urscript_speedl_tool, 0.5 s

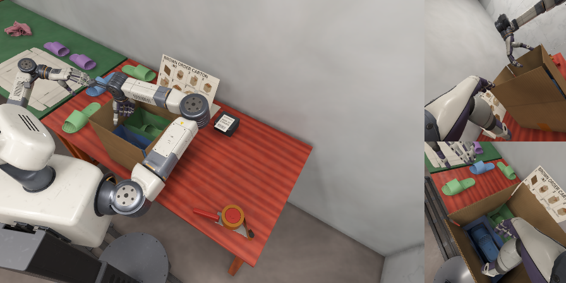R -386 839 727, -24 89 -39, 1 40 92, 80, tips 15 -1 125, 21 94 126, 4 94 126, -13 94 122, -27 96 107. L -610 838 904, 57 82 -1, -82 57 2, 96, tips 15 12 123, 21 -105 125, 4 -107 126, -12 -106 122, -28 -104 102. Base. Camera 1200, 3 81 59, 100 -3 0

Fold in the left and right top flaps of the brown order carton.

speedl(in_tool([-0.139, -0.047, -0.052, -0.31, -0.04, -0.26]), a=5) # right
rq_move(0) # right
set_thumb([-0.001, -0.021, -0.002]) # right
set_index([0.000, 0.020, -0.001]) # right
set_middle([0.000, 0.024, 0.000]) # right
set_ring([0.000, 0.025, 0.000]) # right
set_little([-0.002, 0.015, -0.008]) # right
speedl(in_tool([-0.007, 0.013, 0.049, -0.08, 0.04, 0.06]), a=5) # left
rq_move(0) # left
set_thumb([0.000, 0.000, 0.000]) # left
set_index([0.000, 0.000, 0.000]) # left
set_middle([0.000, 0.000, 0.000]) # left
set_ring([0.000, 0.000, 0.000]) # left
set_little([0.000, 0.000, 0.000]) # left
set_base([0.000, 0.000, 0.000])
